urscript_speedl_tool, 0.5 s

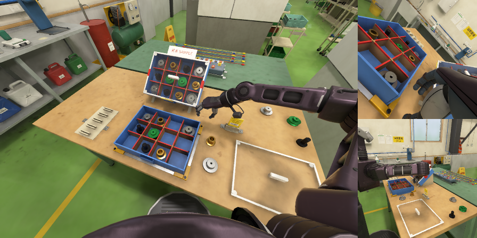R 121 431 360, -10 99 8, -95 -12 29, 44, tips 12 11 104, 20 67 105, 5 67 105, -8 34 55, -18 33 50. Base. Head 0 52. Camera 527, 0 79 62, 100 0 0

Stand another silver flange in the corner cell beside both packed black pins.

speedl(in_tool([-0.150, -0.160, 0.004, 0.04, -0.08, 0.70]), a=5)
rq_move(118)
set_thumb([0.000, 0.000, 0.000])
set_index([0.000, 0.000, 0.000])
set_middle([0.000, 0.000, 0.000])
set_ring([0.000, 0.000, 0.000])
set_little([0.000, 0.000, 0.000])
set_base([0.000, 0.000, 0.000])
set_head([0.00, 0.00])
